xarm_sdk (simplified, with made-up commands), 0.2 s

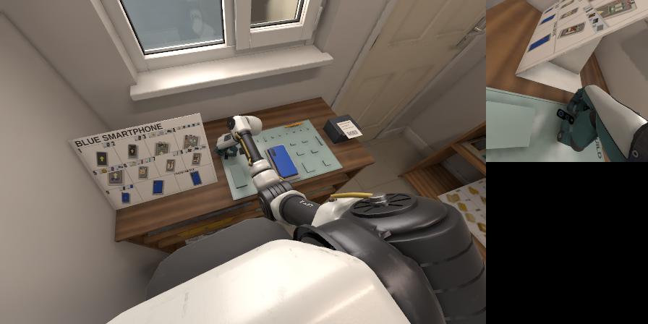R 531 -149 9, 0 0 -100, 48 88 1, 11, tips 17 28 106, 18 65 108, 6 44 74, -10 40 66, -22 39 60. Base. Camera 65 -31 708, 49 -21 -85, -39 -92 1
arm.set_servo_cartesian([530.6, -148.8, 9.5, 179.7, 0.0, 151.4])
arm.set_gripper_position(99)
arm.move_thumb(17.4, 28.4, 106.3)
arm.move_index(17.6, 65.3, 107.5)
arm.move_middle(6.2, 43.8, 74.0)
arm.move_ring(-9.9, 40.0, 66.1)
arm.move_little(-21.6, 39.0, 59.8)
base.move(0.0, 0.0, 0.0)

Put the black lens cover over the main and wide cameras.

arm.set_servo_cartesian([530.5, -149.2, 6.7, 179.4, -0.1, 151.5])
arm.move_thumb(17.4, 28.7, 106.7)
arm.move_index(17.0, 65.5, 107.8)
arm.move_middle(6.4, 43.9, 73.8)
arm.move_ring(-9.9, 40.0, 66.2)
arm.move_little(-21.4, 39.0, 59.8)
base.move(0.0, -0.2, 0.0)
